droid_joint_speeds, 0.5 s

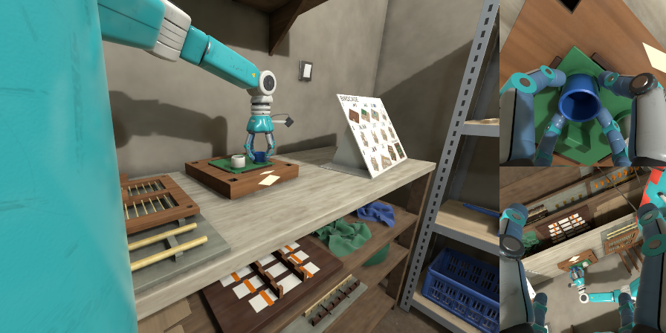R joints 78 80 -46 112 137 -81 -61, 368 -203 295, -15 62 -77, -39 68 62, 126, tips 0 -73 123, 72 0 123, 0 72 123, -72 0 123. L joints 88 77 -105 62 -64 72 -93, 514 565 73, 0 -1 -100, 0 -100 1, 48, tips 0 30 123, 32 0 123, 0 -32 123, -29 0 123. Torso joints 377. Base. Head 55 16. Camera 131 77 215, 55 79 -28, 82 -57 0

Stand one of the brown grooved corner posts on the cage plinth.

[0.00, 0.00, 0.00, 0.00, 0.00, 0.00, 0.00, 0.00, 0.000, 0.000, 0.000, 0.000, 0.000, 0.000, 0.000, 0.000, 0.000, 0.000, 0.000, 0.000, 0.06, 0.04, 0.01, 0.02, -0.02, 0.07, 0.01, 0.59, 0.000, 0.000, 0.000, -0.006, 0.000, 0.000, 0.000, 0.003, 0.000, 0.000, 0.000, 0.000, 0.000, 0.000, 0.000, 0.000, 0.00, 0.00]
